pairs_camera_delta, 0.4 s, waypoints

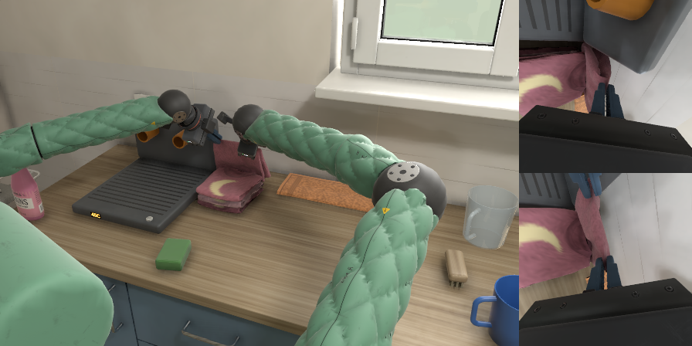R -21 -75 1377, 1 24 97, 27 -94 23, 7. L -126 -101 1415, 46 34 82, 28 -93 23, 4. Camera 744, -2 -88 -47

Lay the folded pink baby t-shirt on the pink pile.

R: position x=-11 y=+27 z=-13 rotation rx=+0.5 ry=+0.2 rz=-0.5 grip=-1 | L: position x=-11 y=+28 z=-14 rotation rx=+1.3 ry=+0.1 rz=-0.8 grip=-4
